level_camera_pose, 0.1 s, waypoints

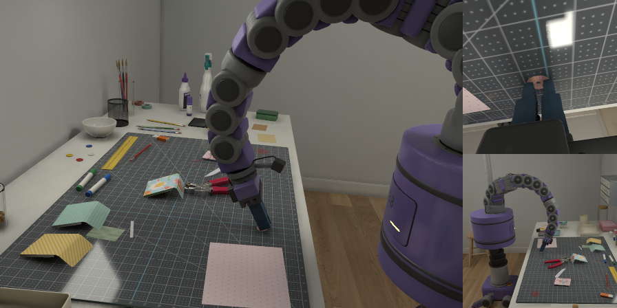R 114 500 878, 45 89 -4, 8 0 100, 9. Base. Camera 524, 3 35 93, 100 -7 0
R528625470545589496508500600009 B500500500

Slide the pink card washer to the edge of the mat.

R529626469544590496509500600010
